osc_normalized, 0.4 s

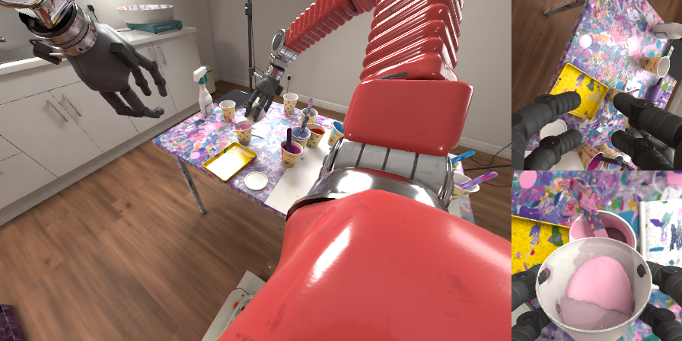R 443 -593 152, 30 27 -92, 15 -96 -23, 72, tips 18 -46 147, 18 42 147, -18 38 146, -18 -41 146. L 487 -246 333, 26 -49 -83, 38 -74 56, 26, tips 18 21 147, 18 -21 147, -18 -21 147, -18 21 147. Camera 103 -66 505, 36 -56 -74, -84 -54 0

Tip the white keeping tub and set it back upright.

[0.000, 0.000, 0.000, 0.000, 0.000, 0.000, 0.10, 0.000, 0.000, 0.000, 0.000, 0.000, 0.000, 0.000, 0.000, 0.000, 0.000, 0.000, 0.000, 0.000, 0.000, 0.000, 0.000, 0.000, 0.000, 0.59, 0.000, 0.000, 0.000, 0.000, 0.000, 0.000, 0.000, 0.000, 0.000, 0.000, 0.000, 0.000]
